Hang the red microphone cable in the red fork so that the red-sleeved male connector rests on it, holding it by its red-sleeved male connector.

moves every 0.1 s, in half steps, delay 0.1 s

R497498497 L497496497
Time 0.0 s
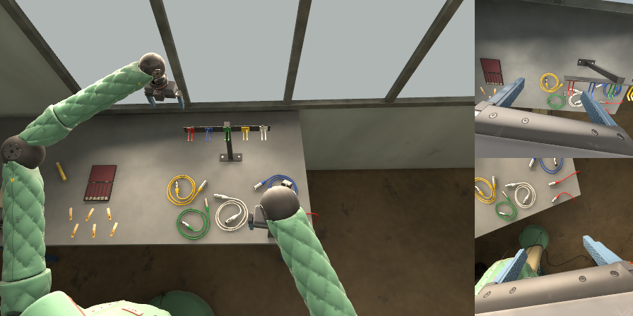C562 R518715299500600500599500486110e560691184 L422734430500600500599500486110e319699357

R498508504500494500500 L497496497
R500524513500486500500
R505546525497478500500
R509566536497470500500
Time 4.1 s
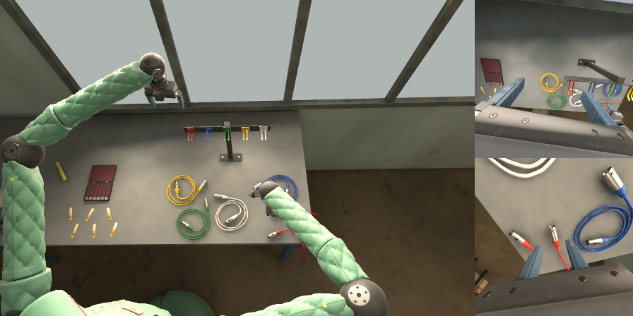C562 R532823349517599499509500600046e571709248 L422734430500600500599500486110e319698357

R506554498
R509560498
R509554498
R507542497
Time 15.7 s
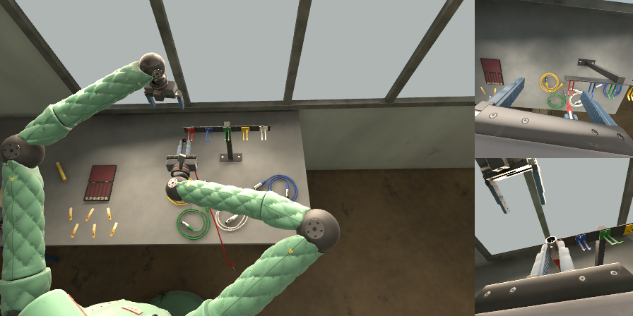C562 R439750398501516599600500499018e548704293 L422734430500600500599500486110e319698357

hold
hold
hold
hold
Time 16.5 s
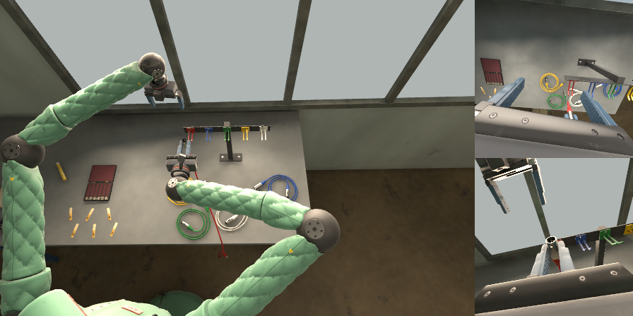C562 R439750398501516599600500499018e548704293 L422734430500600500599500486110e319698357

hold
hold
hold
hold
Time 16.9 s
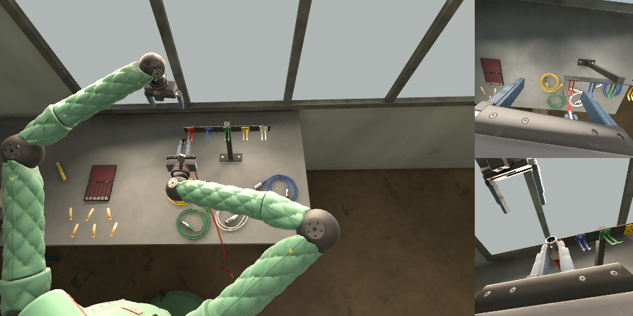C562 R439750398501516599600500499018e548704293 L422734430500600500599500486110e319698357

hold
hold
hold
hold
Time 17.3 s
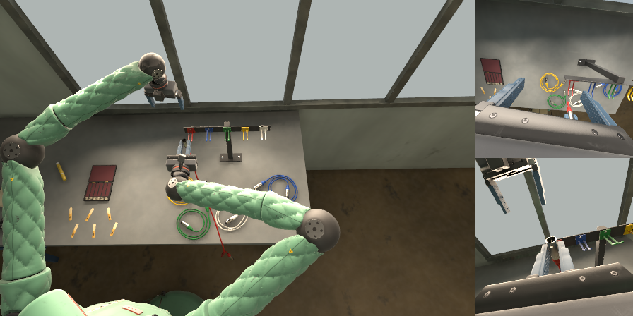C562 R439750398501516599600500499018e548704293 L422734430500600500599500486110e319698357

hold
hold
hold
hold
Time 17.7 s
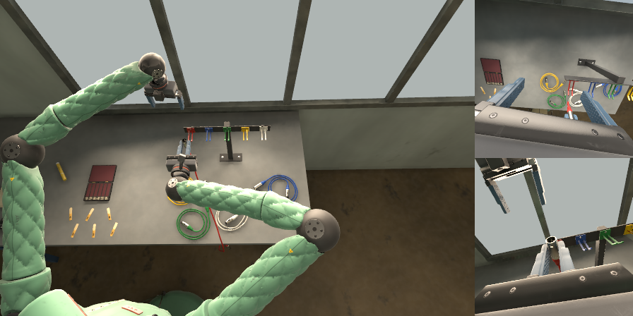C562 R439750398501516599600500499018e548704293 L422734430500600500599500486110e319698357

hold
hold
hold
hold
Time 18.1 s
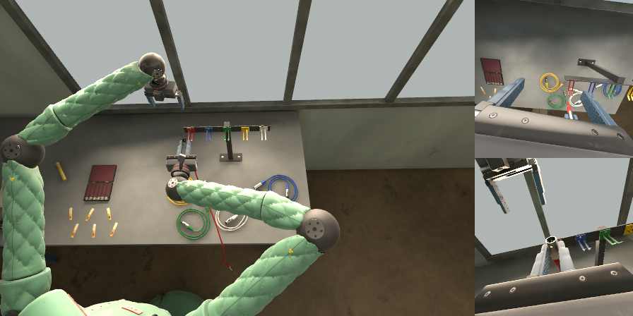C562 R439750398501516599600500499018e548704293 L422734430500600500599500486110e319698357

hold
hold
hold
hold
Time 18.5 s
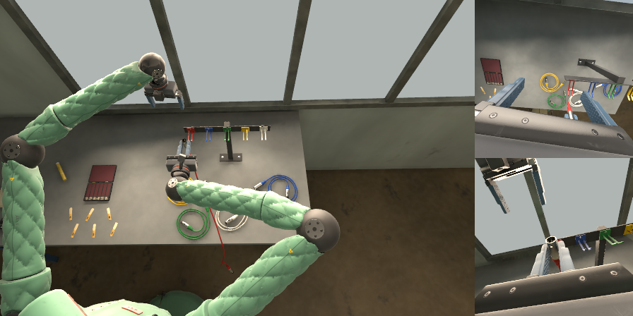C562 R439750398501516599600500499018e548704293 L422734430500600500599500486110e319698357

hold
hold
hold
hold
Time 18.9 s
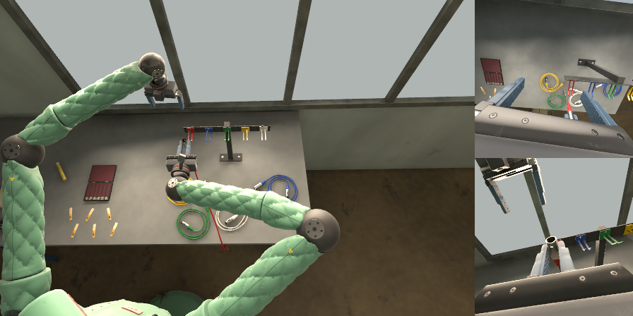C562 R439750398501516599600500499018e548704293 L422734430500600500599500486110e319698357

hold
hold
hold
hold
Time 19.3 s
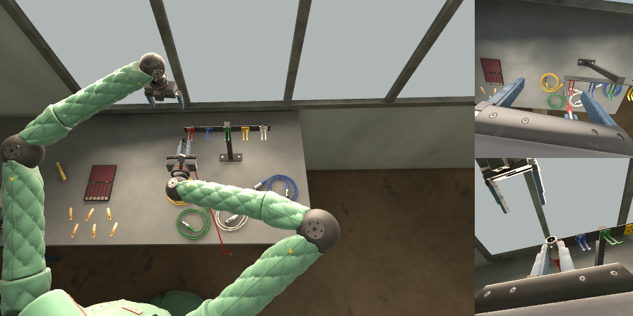C562 R439750398501516599600500499018e548704293 L422734430500600500599500486110e319698357

hold
hold
hold
hold
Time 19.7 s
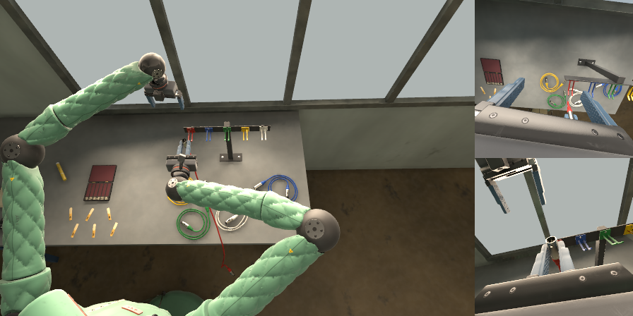C562 R439750398501516599600500499018e548704293 L422734430500600500599500486110e319698357

hold
hold
hold
hold
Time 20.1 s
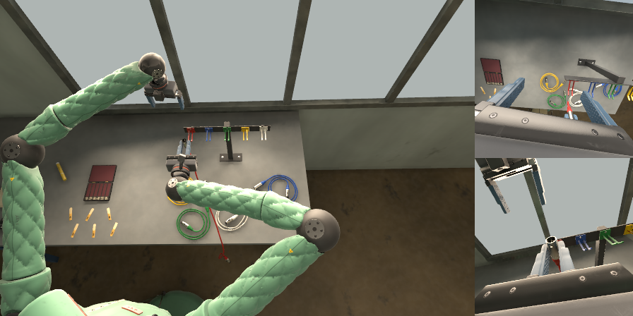C562 R439750398501516599600500499018e548704293 L422734430500600500599500486110e319698357

hold
hold
hold
hold
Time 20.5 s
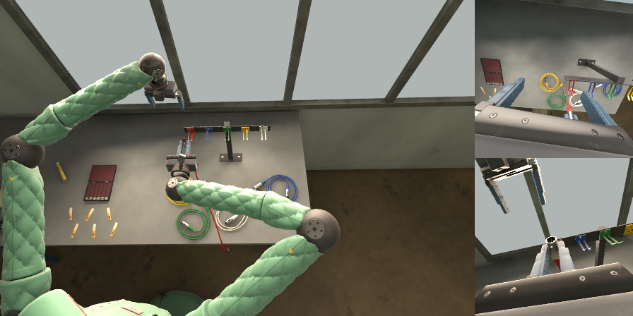C562 R439750398501516599600500499018e548704293 L422734430500600500599500486110e319698357

hold
hold
hold
hold
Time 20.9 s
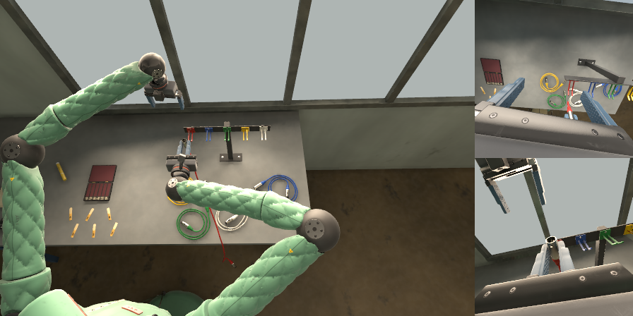C562 R439750398501516599600500499018e548704293 L422734430500600500599500486110e319698357

hold
hold
hold
hold
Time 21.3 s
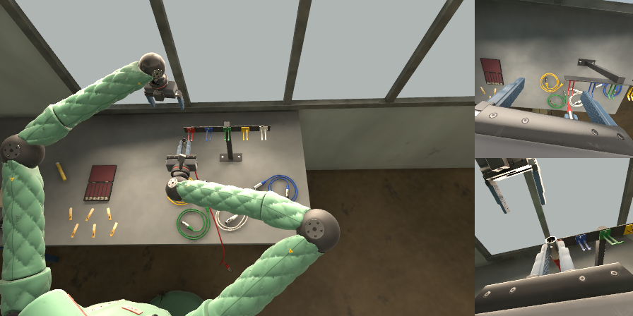C562 R439750398501516599600500499018e548704293 L422734430500600500599500486110e319698357

hold
hold
hold
hold
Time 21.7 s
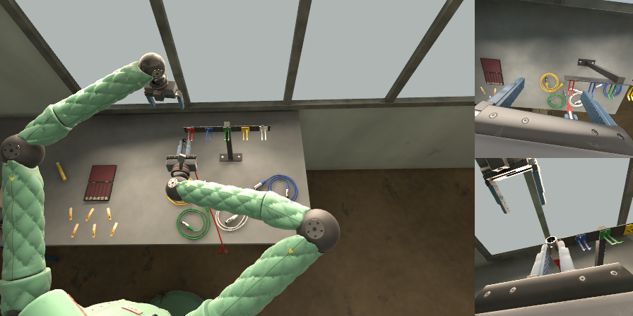C562 R439750398501516599600500499018e548704293 L422734430500600500599500486110e319698357

hold
hold
hold
hold
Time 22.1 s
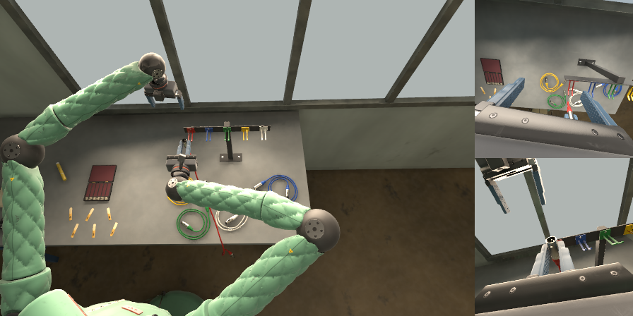C562 R439750398501516599600500499018e548704293 L422734430500600500599500486110e319698357

hold
hold
hold
hold
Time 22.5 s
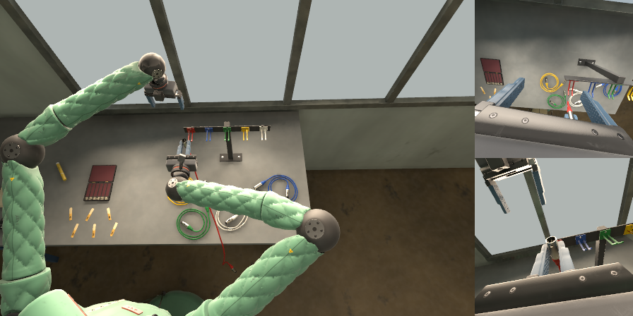C562 R439750398501516599600500499018e548704293 L422734430500600500599500486110e319698357

hold
hold
hold
hold
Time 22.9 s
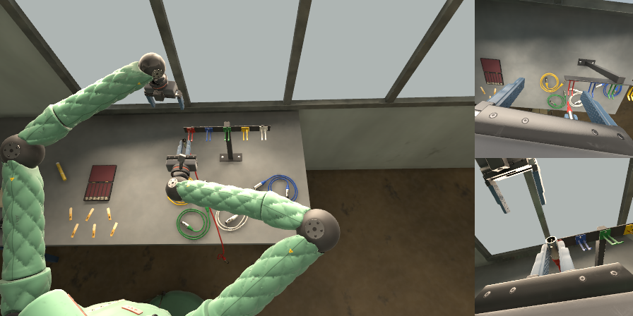C562 R439750398501516599600500499018e548704293 L422734430500600500599500486110e319698357

hold
hold
hold
hold
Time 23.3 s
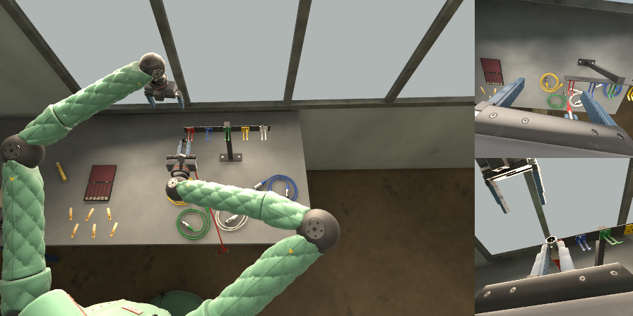C562 R439750398501516599600500499018e548704293 L422734430500600500599500486110e319698357

hold
hold
hold
hold
